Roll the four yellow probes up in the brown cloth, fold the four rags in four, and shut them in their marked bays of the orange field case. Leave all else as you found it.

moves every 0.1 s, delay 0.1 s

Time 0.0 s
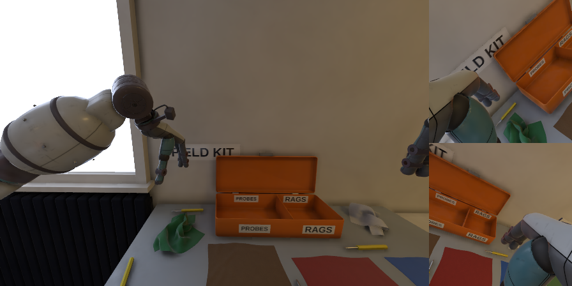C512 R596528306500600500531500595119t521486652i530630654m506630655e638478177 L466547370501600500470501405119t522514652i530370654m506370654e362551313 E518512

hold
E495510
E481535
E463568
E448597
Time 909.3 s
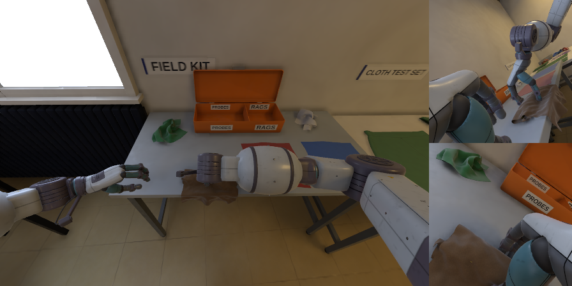C545 R491650347500600500503500600052t522522653i530594655m505595654e606593308 L426636331556577532434564461031t521468653i530417654m506417655e327556223 E500545

hold
Rt500498500i500502500m500502500
Rt500497500i500503500m500503500
Rt500497500
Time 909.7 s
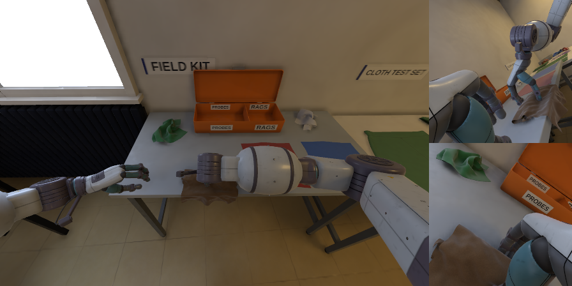C545 R491650347500600500503500600055t521521653i530596655m505596654e606593308 L426636331556577532434564461031t521468653i530417654m506417655e327556223 E500545

hold
hold
hold
Rt500498500i500502500m500502500
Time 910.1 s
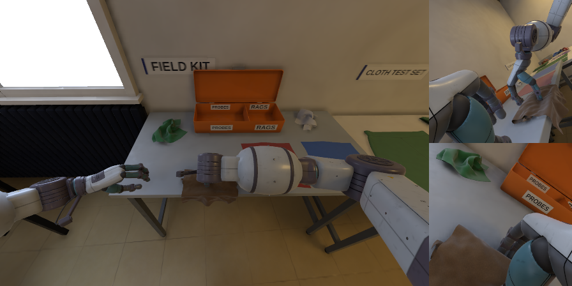C545 R491650347500600500503500600059t521518653i530597655m505598654e606593308 L426636331556577532434564461031t521468653i530417654m506417655e327556223 E500545

Rt500497500i500503500m500503500
hold
hold
Rt500498500i500502500m501502500
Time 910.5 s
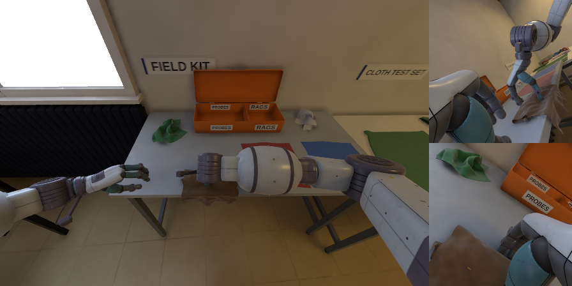C545 R491650347500600500503500600064t521516653i530600655m505600654e606593308 L426636331556577532434564461031t521468653i530417654m506417655e327556223 E500545

Rt500497500i500504500m501503500
Rt500497500m500503500
hold
Rt500498500i500502500m500502500
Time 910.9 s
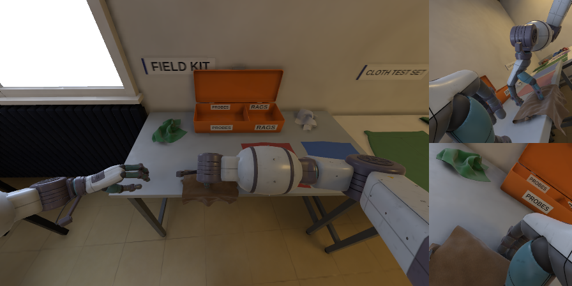C545 R491650347500600500503500600071t521513653i530604655m506604654e606593308 L426636331556577532434564461031t521468653i530417654m506417655e327556223 E500545

Rt500497500i500503500m500503500
hold
hold
Rt500497500i500502500m500503500
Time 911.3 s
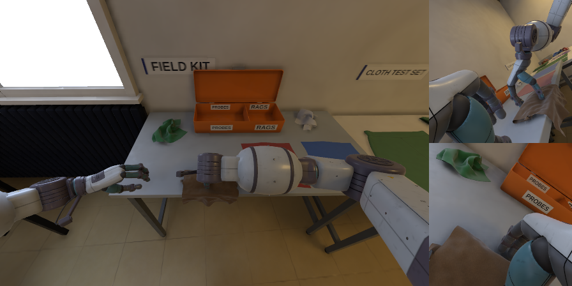C545 R491650347500600500503500600076t521510653i530607655m506606654e606593308 L426636331556577532434564461031t521468653i530417654m506417655e327556223 E500545

Rt500496500i500503500m500504500
Rm500503500
hold
hold
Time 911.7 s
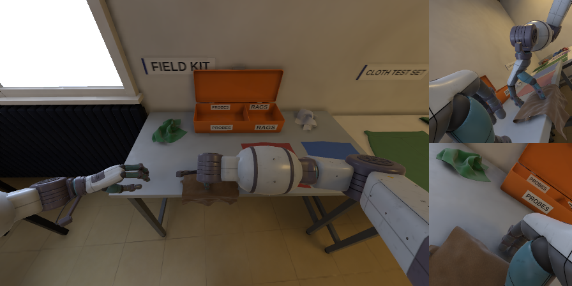C545 R491650347500600500503500600082t521507653i530609655m506610654e606593308 L426636331556577532434564461031t521468653i530417654m506417655e327556223 E500545

hold
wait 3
R500497500 L502501499500499499500m500499500
R500492499 L504502497501498499500t500502501i500497501m500497500
R500486499500501500500 L508502494502496498500t500503501
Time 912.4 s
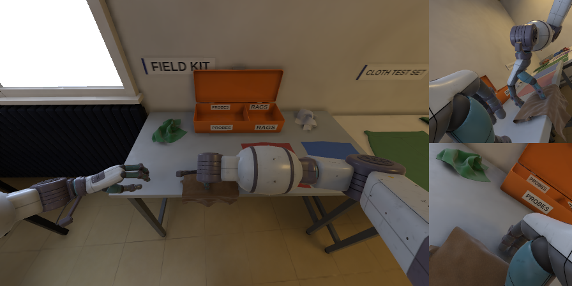C545 R491649347500600500503500600083t521506653i530609655m506610654e606593308 L426636330556576533435565461032t521468653i530416655m506415655e327556222 E500545

R501482498501501500500 L510503492503494497500t500502500i500498500
R503478495503499500500 L514505489503492496500t500504500i500496500m500496500
R507476491506497500500e511488499 L515506488504491495500t501500500i500500499m501500500
R510480488510495501500e518489495 L517506487504491495500t500503500i500497500m500498500
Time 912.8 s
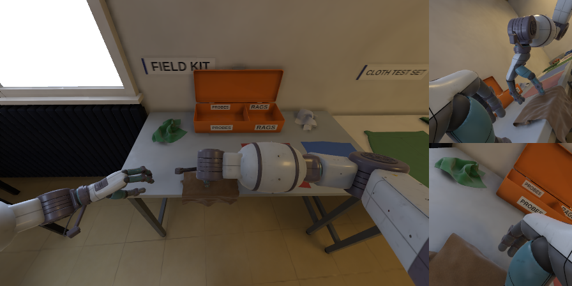C545 R492640345500600504502496600083t521506653i530609655m506610654e608590308 L432638327556571542443570457039t521472653i530412655m506412655e328558219 E500545

R512486485513494502500e522494489 L517506488504491495500t500501500i500499500
R513494483514493502500e524500485 L518507488504491496500t500504500i500496500m500496500
R513495484514493501500e524500483 L518505489505491496500t500501500i500499500m500499500
R513498484514493501500e524501481 L517506489505491496500t500504500i500497500m500497500
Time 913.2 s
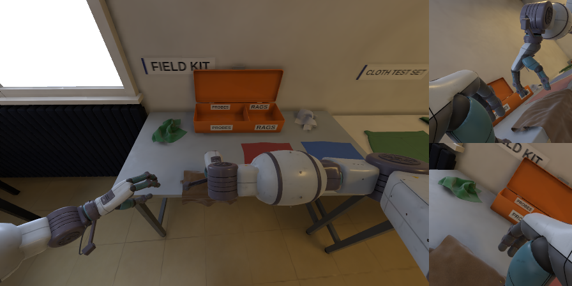C545 R497636341497598521495479598083t521506653i530609655m506610654e615588304 L437639323555566552452575455044t521474653i530410655m506410655e329565214 E500545

R513498485514493502500e524501479 L517506490505492496500t500501500i500499500m500499500
R513499484515493502500e525502478 L517507491504492496500t500504500i500496500m500496500
R514498485515493502500 L519506493504493496500t500501500i500499500m500499500
R513499484514493502500 L519506493504494496500t500504500i500497500m500497500
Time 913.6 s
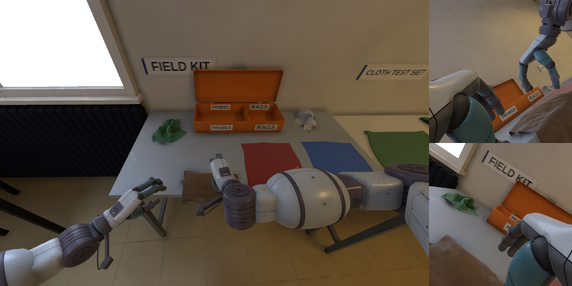C545 R502634335491590542485457589083t521506653i530609655m506610654e628589294 L445642319551559563463581455050t521477653i530407655m506407655e338588196 E500545

R513502484514493502500 L519506494505494497500t500501500i500499500m500499500
R512505483515493503500e522504472 L519507494505494497500t500504500i500496500m500496500
R512508482515494503500e521504472 L519507494504494497500t501501500i500499500m500499500
R511512481514494504500e519506471 L519507494504494497500t501504500i500496500m500497500
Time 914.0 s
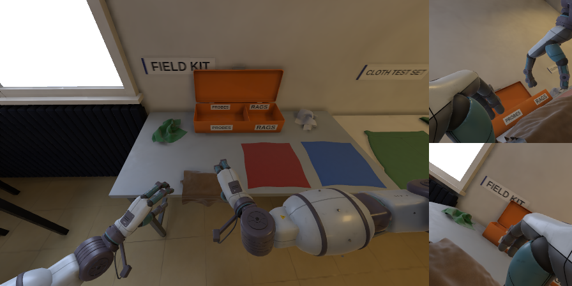C545 R506634330485581557480441578083t521506653i530609655m506610654e635590286 L452644318548553570469585457055t521480653i530404655m506404655e346601188 E500545

R511515481514494505500e517508470 L519507494504494497500t500501500i500499500m500499500
R511518480514494505500e515509471 L519509494504495497500t500504500i500496500m500496500
R510518480515494505500t500499500i500501500m500501500e512509474 L518509496504495497500t500501500i500499500m500499500
R509520480515494505500e509509477 L516511497504495498500t500504500i500496500m500496500
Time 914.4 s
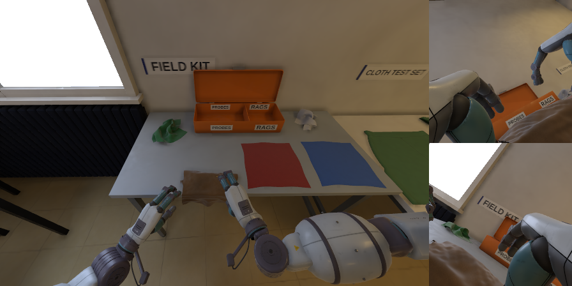C545 R510639323475567570478425563083t521506653i530609655m506610654e642593275 L460647315545547576476588460061t521482653i530401655m506401655e359615179 E500545

R510522481514494505500t500498500i500502500m500501500e506509481 L515514497503496498500t500501500i500499500m500499500
R509525484513495505500m500501500e502511486 L514515499503497498500t500504500i500496500m500496500
R508528488512496505500i500502500m500502500e497514491 L513517500503497498500t500501500i500499500m500499500
R505531494510497504500e492516496 L511517502t500504500i500496500m500496500
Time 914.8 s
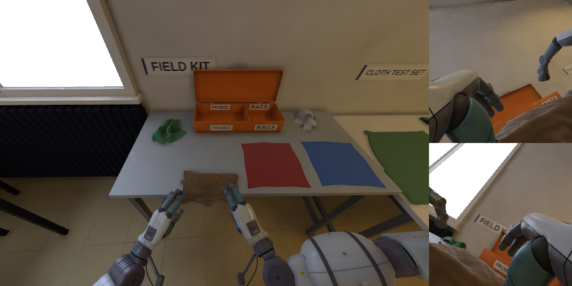C545 R514647316465549580480413545086t521504653i530611655m506611654e644596267 L466653315542542581481591463067t521485653i530398655m506398655e369623176 E500545

R504531498507498503500t500498500m500502500e490516499 L510518501502498499500t500502500i500499500m500499500
R503527501505499502500e489515501 L508516501502498499500t500505500i500496500m500496500
R502523501504500502500i499501500e490513501 L507513501t500507500i500494500m500494500
R501516502 L505509501501499499500t500508500i500493500m500492500
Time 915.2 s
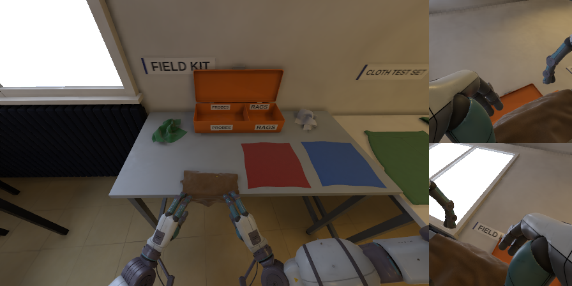C545 R515658315461538584484408535090t521503654i530613655m506613654e640604266 L470660315540538584483592466077t521491654i530393655m506393655e376630177 E500545

R501512501 L503507501i500495500
R500506501500500500500 L501505500
hold
R500500500
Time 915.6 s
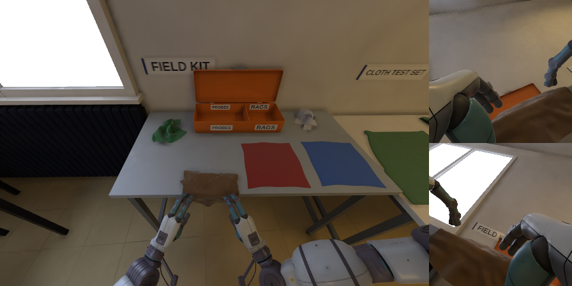C545 R515662316461537584484407534090t521503654i529613655m506613654e638606266 L471662315539537584484593466087t521496654i530389655m505388655e378631177 E500545

hold
Rt500499500i500502500m500502500 Lt500501500i500498500m500499500
R500501501501500500500 L500501501501500500500
R500502501502500501500t500498500i500502500m500502500 L501502501502500499500t500502500i500498500m500498500
R500503502502500501500 L501502502502500499500t500502500i500498500m500498500
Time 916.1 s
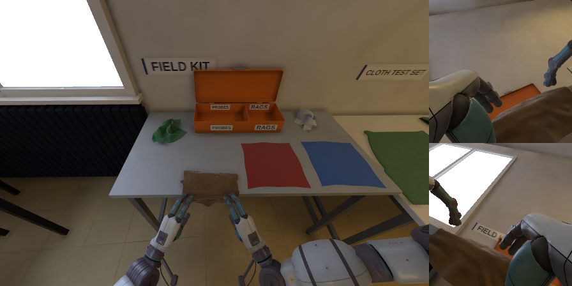C545 R515662316461537584484407533092t521502653i529615655m506615654e638606266 L471662316539537584484593467089t521497654i530387655m505387655e377631177 E500545

R500502502502500501500t501497500i500502500m500502500 L501502502502500499500t500502500i500498500m500497500
R499502501503500501500 L500502502503500499500t500502500i500498500
R499502501t500498500i500502500m500503500 L500502501503500499500t500502500i500498500m500498500
R499503502502500501500m500502500 L500503502502500499500t500502500i500498500m500498500
